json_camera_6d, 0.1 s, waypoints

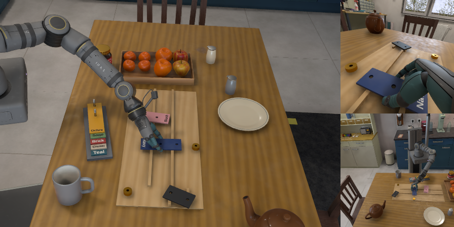R -34 104 1438, 55 63 55, 3 64 -77, 31, tips 13 8 105, 12 67 105, 5 36 59. Base. Camera 1027, 5 -76 -64
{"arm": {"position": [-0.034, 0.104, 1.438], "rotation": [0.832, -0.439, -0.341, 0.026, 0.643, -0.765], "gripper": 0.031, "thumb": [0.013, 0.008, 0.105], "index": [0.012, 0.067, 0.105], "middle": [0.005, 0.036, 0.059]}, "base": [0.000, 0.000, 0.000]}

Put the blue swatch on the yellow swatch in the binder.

{"arm": {"position": [-0.033, 0.088, 1.425], "rotation": [0.836, -0.434, -0.336, 0.027, 0.645, -0.764], "gripper": 0.016, "thumb": [0.014, 0.031, 0.101], "index": [0.015, 0.045, 0.100], "middle": [0.005, 0.036, 0.055]}, "base": [0.000, 0.000, 0.000]}
